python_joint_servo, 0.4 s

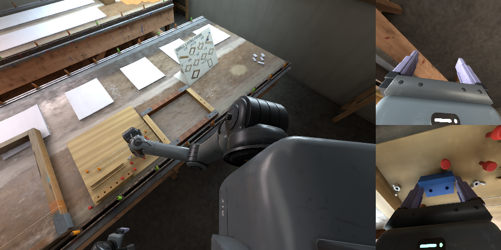R joints 12 0 7 76 31 -88 4, 485 -334 805, 1 0 -100, 68 74 0, 80. L joints 9 -2 -15 77 -7 -86 22, 463 128 783, 0 0 -100, 0 100 0, 94. Torso joints 538. Base. Head -83 60. Camera 168 -66 1654, 6 -49 -87, -99 -12 0
right.servo_j([0.217, 0.005, 0.128, 1.326, 0.541, -1.532, 0.078])
right.gripper.move(0.080)
left.servo_j([0.149, -0.030, -0.257, 1.345, -0.123, -1.496, 0.381])
left.gripper.move(0.094)
torso.move(0.538)
base.move(0.000, 0.000, 0.000)
head.move(-1.451, 1.052)

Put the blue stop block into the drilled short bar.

right.servo_j([0.212, 0.013, 0.117, 1.349, 0.547, -1.553, 0.081])
right.gripper.move(0.060)
